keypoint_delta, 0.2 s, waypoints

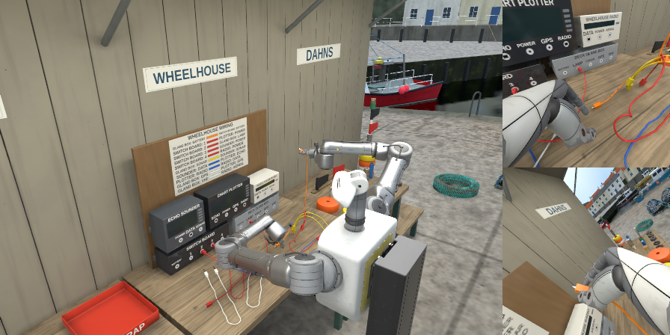R 268 670 1826, -74 21 64, 66 0 75, 3, tips 16 36 134, 17 61 134, 7 49 67, -11 47 59. L 120 1081 1556, 38 88 27, 58 0 -81, 18, tips 15 -27 134, 16 -76 136, 7 -47 80, -11 -43 71. Base. Camera 1168, -1 38 92, 100 3 0

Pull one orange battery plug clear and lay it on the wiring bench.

R498498499504501504498501498t502518494i503484494m500500500r500500500 L499499499498500504503500497t500500500i500500500m500500500r500500500 B500500500
